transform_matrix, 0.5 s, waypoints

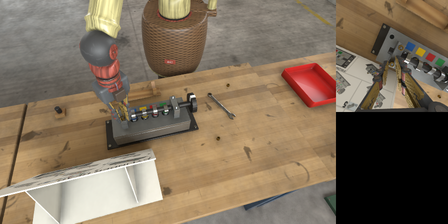R 672 -110 147, 1 -1 -100, -78 62 -1, 19. Base. Camera 1027 107 705, -57 -8 -82, -14 99 -1
matrix: -0.625 -0.781 0.008 0.672 -0.781 0.625 -0.006 -0.110 -0.001 -0.010 -1.000 0.147; gripper: 0.019
base: 0.000 0.000 0.000

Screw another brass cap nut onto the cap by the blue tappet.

matrix: -0.464 -0.886 0.005 0.672 -0.886 0.464 -0.004 -0.109 0.001 -0.007 -1.000 0.147; gripper: 0.000
